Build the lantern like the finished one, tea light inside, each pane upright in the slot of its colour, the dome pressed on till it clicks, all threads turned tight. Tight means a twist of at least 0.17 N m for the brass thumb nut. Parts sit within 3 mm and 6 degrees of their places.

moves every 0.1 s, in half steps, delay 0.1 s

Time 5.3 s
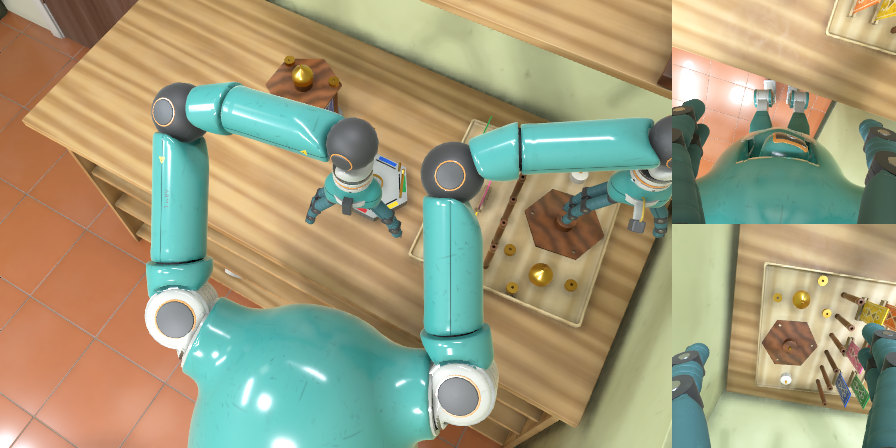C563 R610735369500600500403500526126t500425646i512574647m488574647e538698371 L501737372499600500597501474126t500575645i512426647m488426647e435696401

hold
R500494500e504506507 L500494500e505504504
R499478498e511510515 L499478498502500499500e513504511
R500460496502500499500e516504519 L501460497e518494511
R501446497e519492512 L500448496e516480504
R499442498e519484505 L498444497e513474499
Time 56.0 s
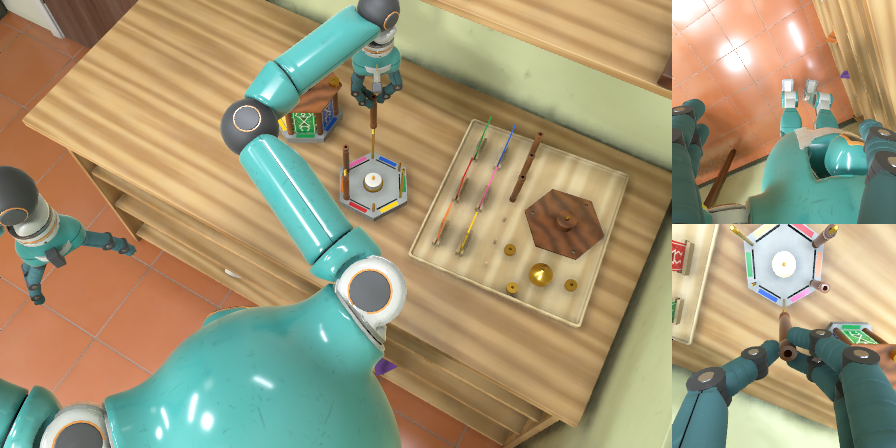C563 R514752450500600500400500497003t500489645i512511647m488509647e460705399 L396719344500600499588501547126t500575645i512426647m488426647e337685305

R502510499
R501510497
R502510496501500502500
R502510496502500503500
R502508496502500503500
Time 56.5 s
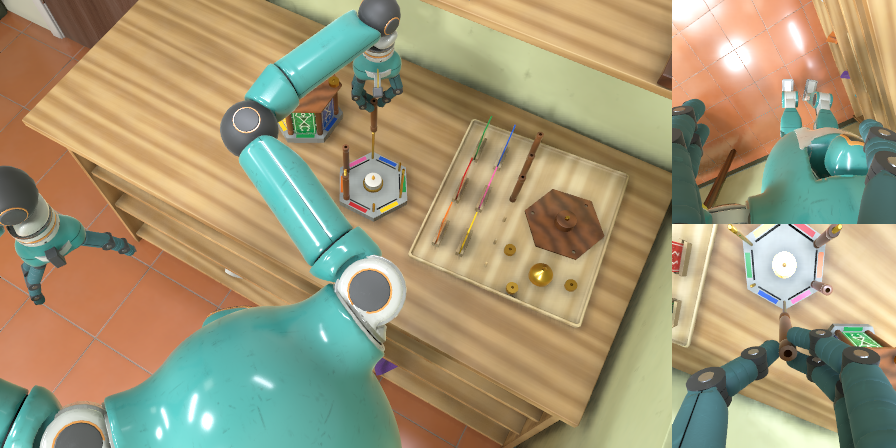C563 R514755449499600500400499496003t500489645i512511647m488509647e460706399 L396719344500600499588501547126t500575645i512426647m488426647e337685305

R501508495
R500510496
R501510497
R502510499
R500510500
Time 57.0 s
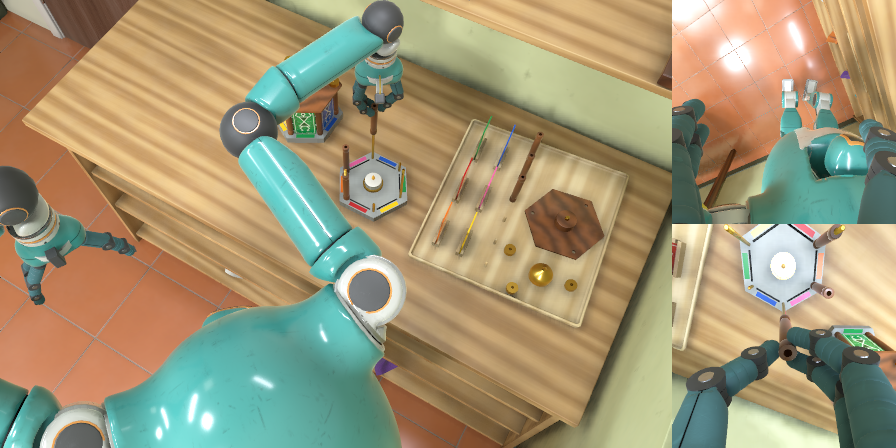C563 R514757448498600501400498496003t500489645i512511647m488509647e459707399 L396719344500600499588501547126t500575645i512426647m488426647e337685305

R500510500
R500506500
hold
hold
R500516504
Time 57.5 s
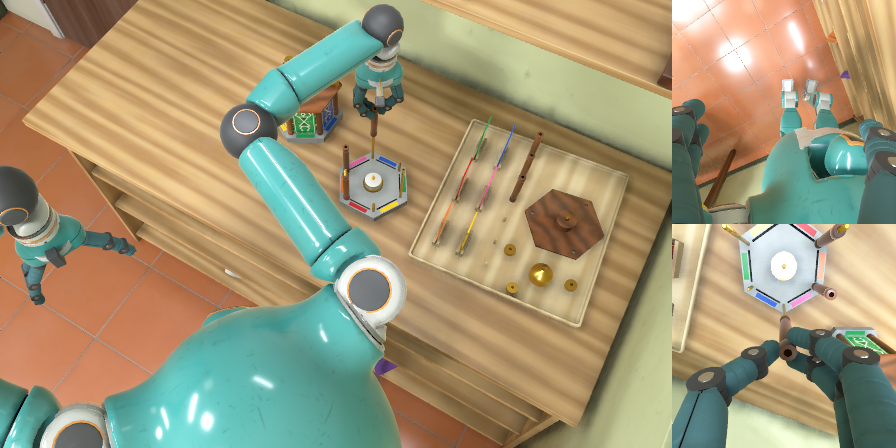C563 R514759448498600501400498496003t500489645i512511647m488509647e459708399 L396719344500600499588501547126t500575645i512426647m488426647e337685305

R500536507
R500558504
R501572502
R500580500
R500576500
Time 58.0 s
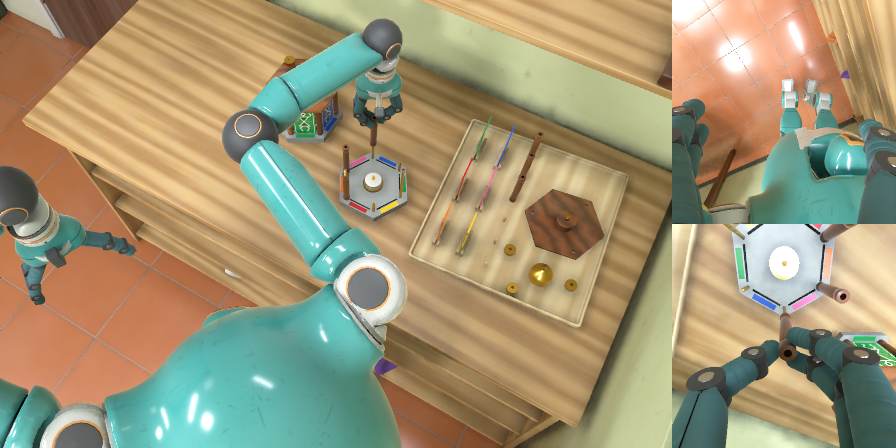C563 R514773450498600501400498496003t500489645i512511647m488509647e459717400 L396719344500600499588501547126t500575645i512426647m488426647e337686305

R500556500
R502530499
R501512497
hold
R500502500498500501500
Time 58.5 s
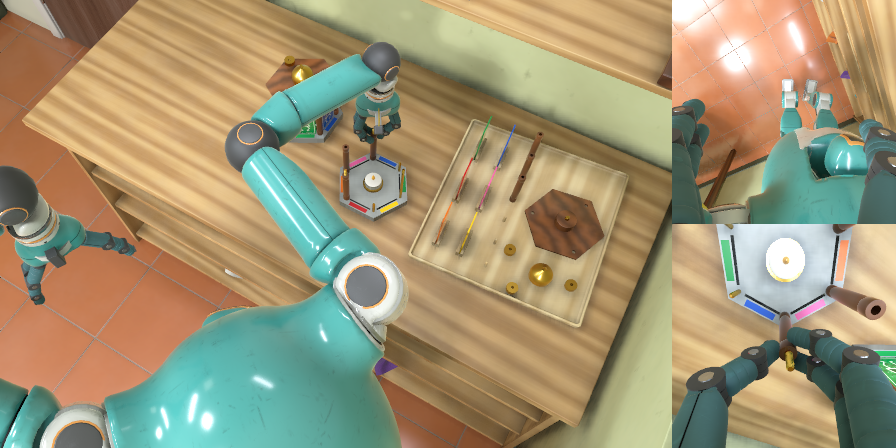C563 R514783450498600501400498496003t500489645i512511646m488509647e458722401 L396719344500600499588501547126t500575645i512426647m488426647e337685305

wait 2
Rt500503499i500496499m500497499
Rt500501500i500499500m500499500
Rt500499500i500501500m500501500
Rt500498500i500502500m500502500
Rt500497500i500504500m500504500
Rt500496500i500504500m500504500
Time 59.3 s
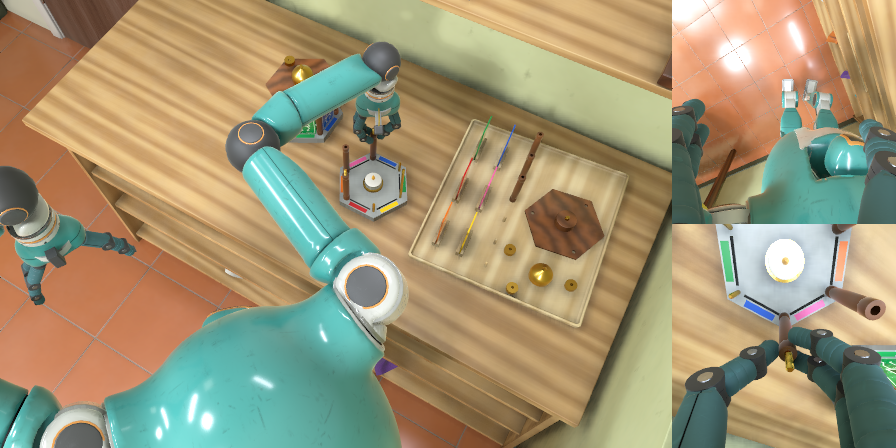C563 R514783450497600500400497496008t500487645i512513647m488511647e459722401 L396719344500600499588501547126t500575645i512426647m488426647e337686305

Rt500494500i500506500m500509500
Ri500504500m500507500
Rm500504500
hold
R500496500
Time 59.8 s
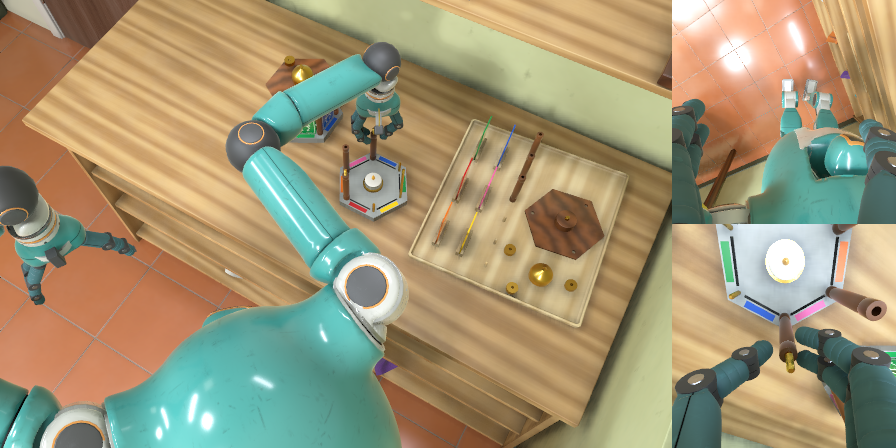C563 R514783450497600501400497496020t500481645i512518647m488518647e459722401 L396719344500600499588501547126t500575645i512426647m488426647e337685305

R500472500e499478498
R500448500e501462497
R505432497
R515432494
R539456487500498500500
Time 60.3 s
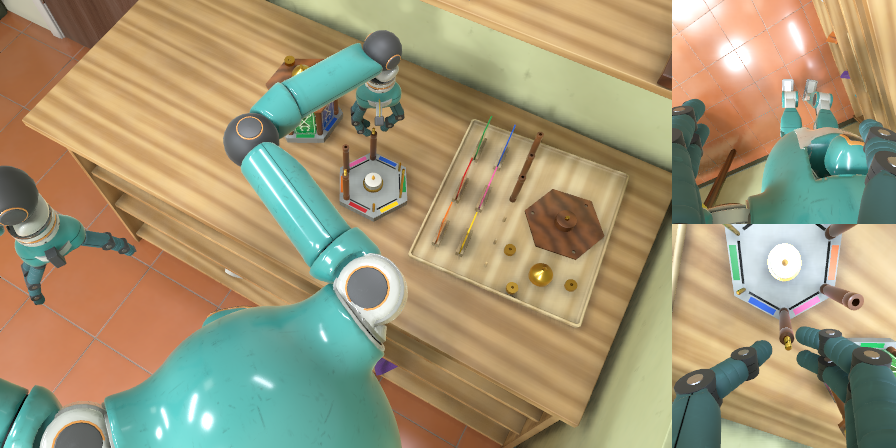C563 R516770449497600501400497496020t500481645i512518647m488518647e460713401 L396719344500600499588501547126t500575645i512426647m488426647e337686305

R566484478499496498500
R595502468499496498500
R614510461499496498500
R623512456499496498500
R621512457501496497500
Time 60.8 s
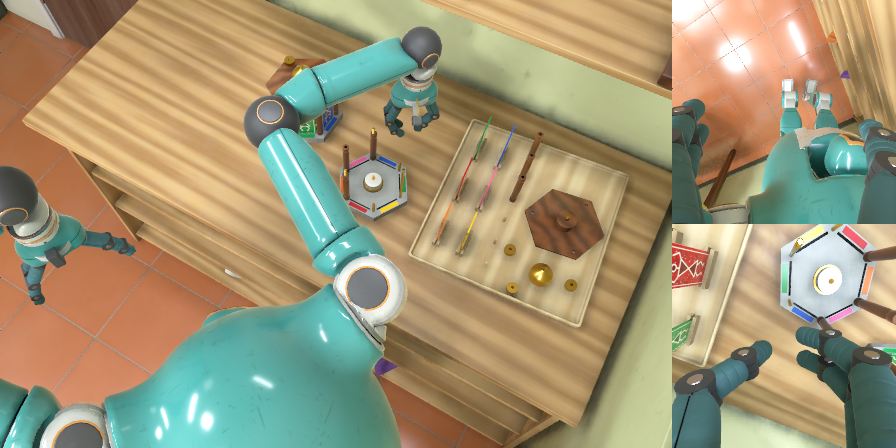C563 R541769440498600500400498493020t500481645i512518647m488518647e474712409 L396719344500600499588501547126t500575645i512426647m488426647e337686305

R621512457501496497500
R620512456499494498500
R618512457499494498500
R619516458501496497500
R616522460
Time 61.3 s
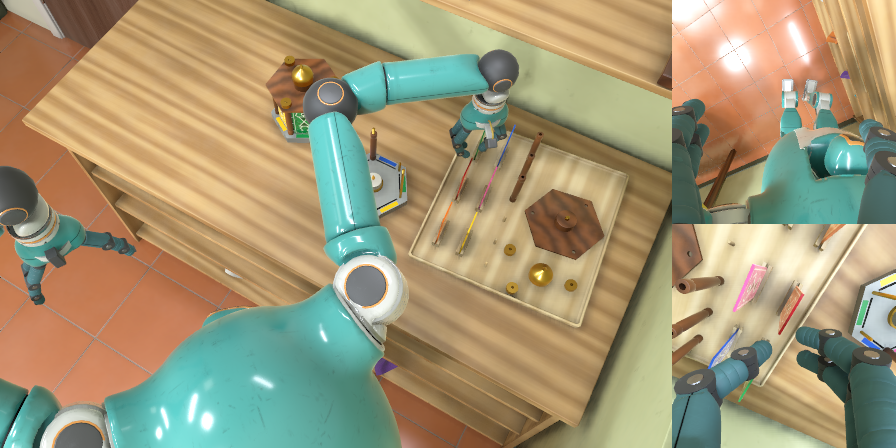C563 R574773429499600500401499488020t500481645i512518647m488518647e501713416 L396719344500600499588501547126t500575645i512426647m488426647e337686305

R603528463
R578522471
R547514482
R523506491
hold
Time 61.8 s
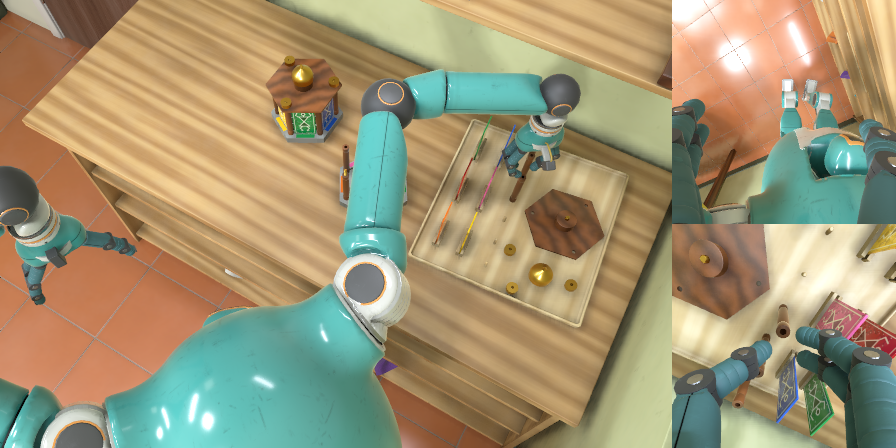C563 R593778422500600500401500488020t500481645i512518647m488518647e518716416 L396719344500600499588501547126t500575645i512426647m488426647e337686305

hold
hold
hold
R500508500
R500518500
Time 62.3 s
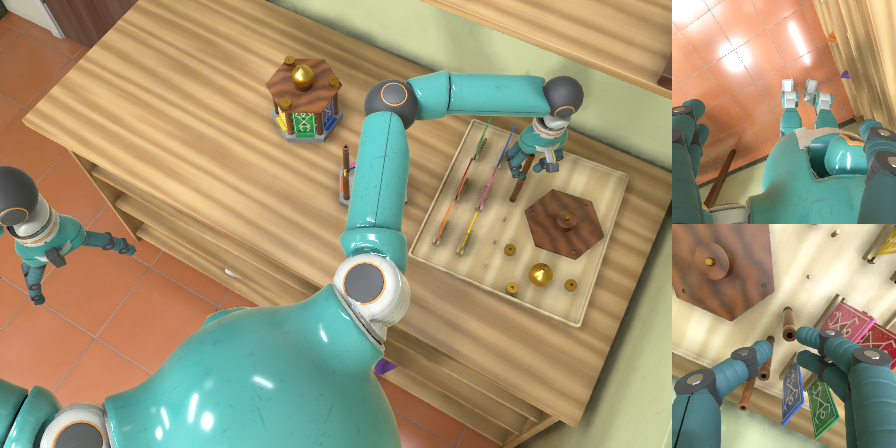C563 R593779422500600500401500488020t500481645i512518647m488518647e518716416 L396719344500600499588501547126t500575645i512426647m488426647e337686305

R500530500
R500536500
R500530500
R500520500
R500512500
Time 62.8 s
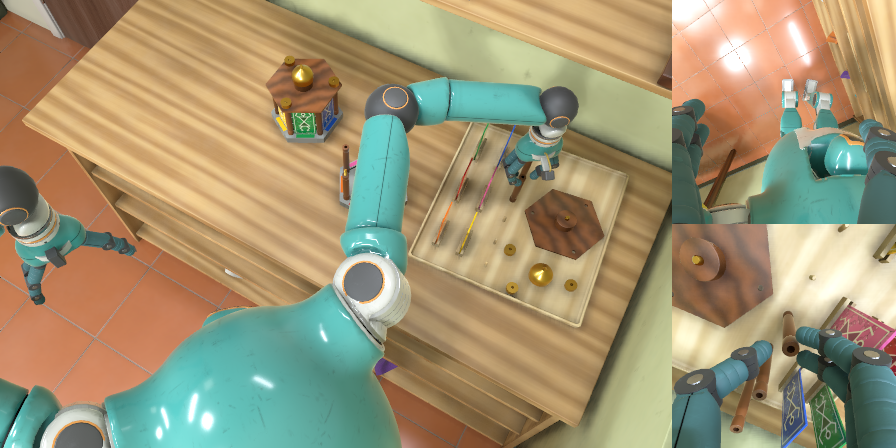C563 R593786422500600500401500488020t500481645i512518647m488518647e518720417 L396719344500600499588501547126t500575645i512426647m488426647e337686305

hold
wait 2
Rt500505500i500495500m500494500
hold
Rt500505500i500495500
Rt500505500i500494500m500494500
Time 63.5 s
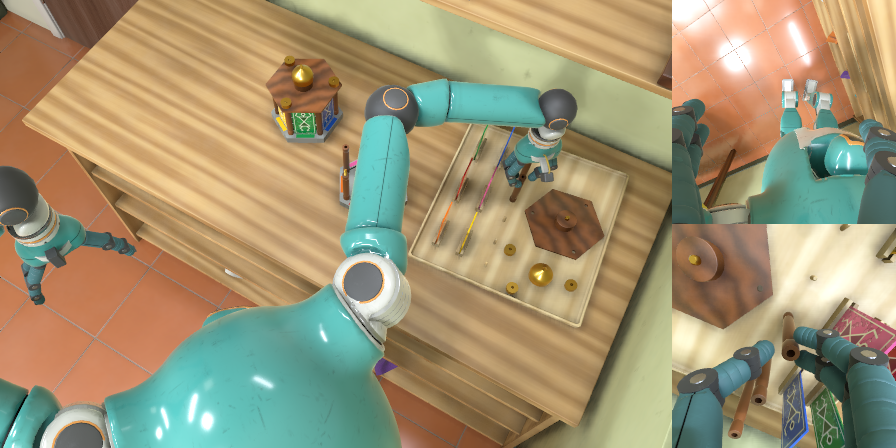C563 R593787422500600500401500488012t500485645i512514647m488514647e518720417 L396719344500600499588501547126t500575645i512426647m488426647e337686305

Rt500505500i500494500m500494500
Rt500505500i500494500m500494500
Rt500501499i500498499m500498499
Rt500504498i500497498m500497498
Rt500506497i500496497m500496497
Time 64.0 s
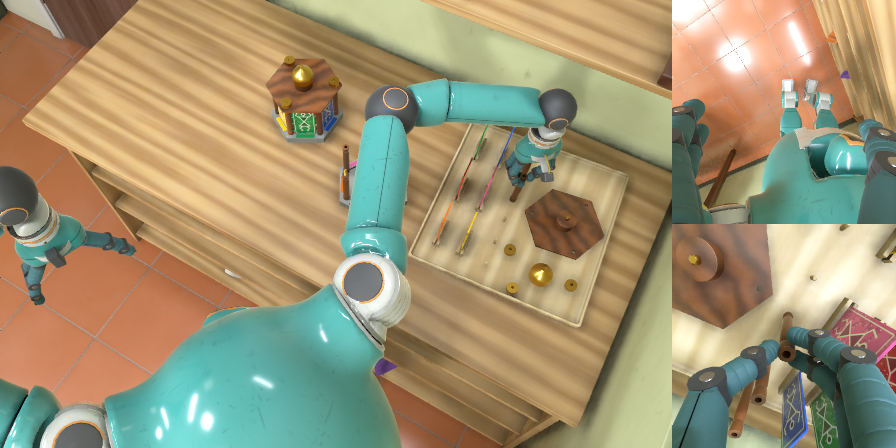C563 R593787422500600500401500488005t500488646i512510647m488510647e518720417 L396719344500600499588501547126t500575645i512426647m488426647e337686305

Rt500507497i500495498
R500484500
R500460500t500506498m500496499
R493434500
R476414498
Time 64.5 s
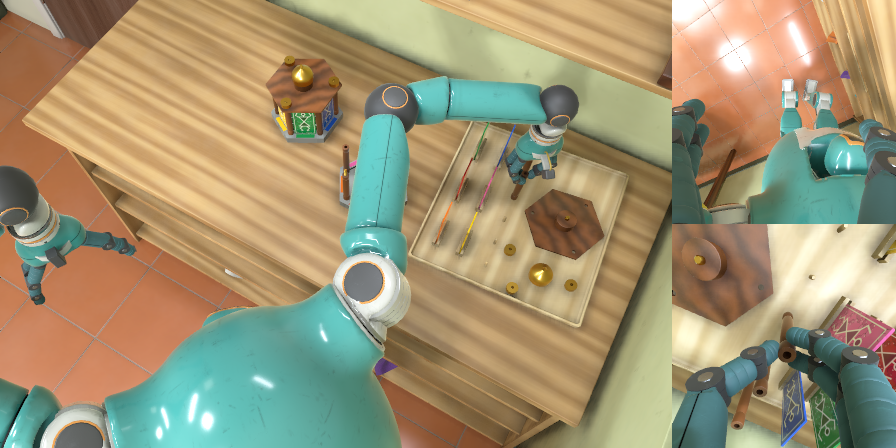C563 R593781422500600500401500488004t500489645i512510647m488510647e517716416 L396719344500600499588501547126t500575645i512426647m488426647e337686305

R457404497
R441400495
R439414494
R446436494
R439466494
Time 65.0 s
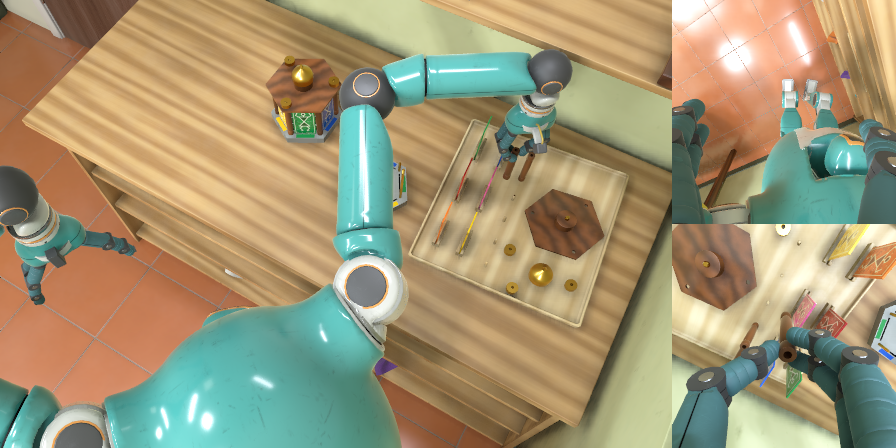C563 R579757421500600500401500488004t500489645i512510647m488510647e504705415 L396719344500600499588501547126t500575645i512426647m488426647e337686305

R415492494
R391510492
R380520489e384514475
R376526489e379520464
R378532490e383528454
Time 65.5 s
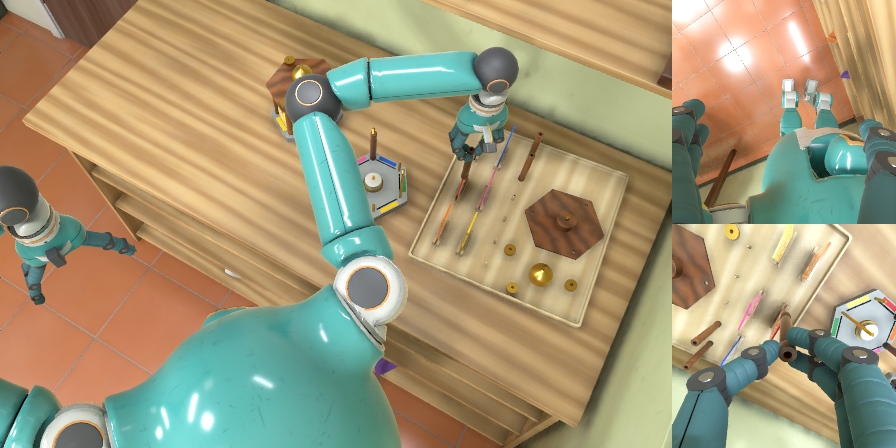C563 R549758418500600501401501488004t500489645i512510647m488510647e475708409 L396719344500600499588501547126t500575645i512426647m488426647e337686305

R378536490
R377536488
R387534489
R402534490
R429534493
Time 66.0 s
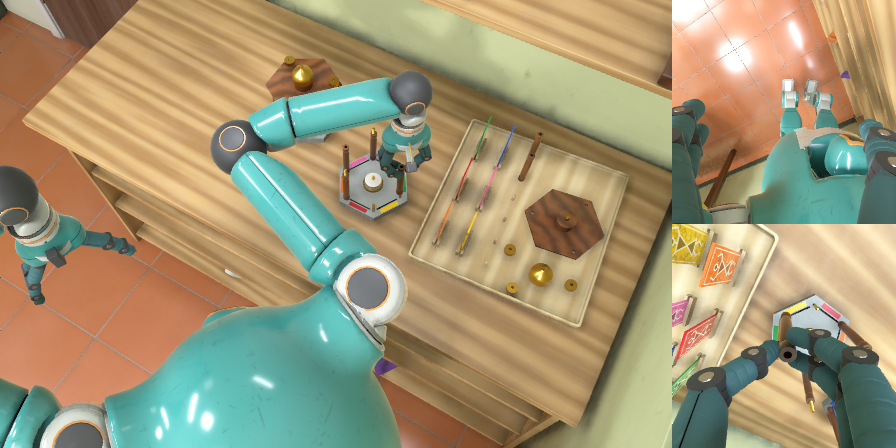C563 R518767415501600500401501488004t500489645i512510647m488510647e448719391 L396719344500600499588501547126t500575645i512426647m488426647e337686305

R463530496
R488522500
R498510501
hold
hold
